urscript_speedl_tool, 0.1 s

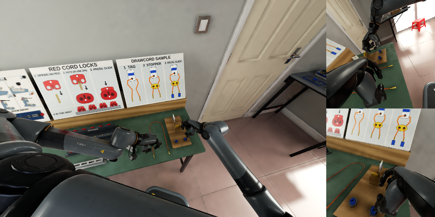R 134 617 345, -47 87 -12, -22 1 97, 10, tips 17 28 108, 26 64 109, 6 44 74, -13 40 66. L -58 608 232, 10 99 -13, -83 1 -56, 5, tips 18 -31 108, 25 -61 109, 6 -44 75, -13 -40 67. Base. Head 15 49. Camera 1455, 0 75 66, 100 0 0

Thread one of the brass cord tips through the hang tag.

speedl(in_tool([0.007, 0.179, -0.024, -0.05, 0.72, 0.00]), a=5) # right
rq_move(231) # right
set_thumb([0.000, 0.000, 0.000]) # right
set_index([0.000, 0.000, 0.000]) # right
set_middle([0.000, 0.000, 0.000]) # right
set_ring([0.000, 0.000, 0.000]) # right
speedl(in_tool([0.000, 0.000, 0.000, 0.00, 0.00, 0.00]), a=5) # left
rq_move(242) # left
set_thumb([0.000, 0.000, 0.000]) # left
set_index([0.000, 0.000, 0.000]) # left
set_middle([0.000, 0.000, 0.000]) # left
set_ring([0.000, 0.000, 0.000]) # left
set_base([0.000, 0.000, 0.00])
set_head([0.00, 0.00])
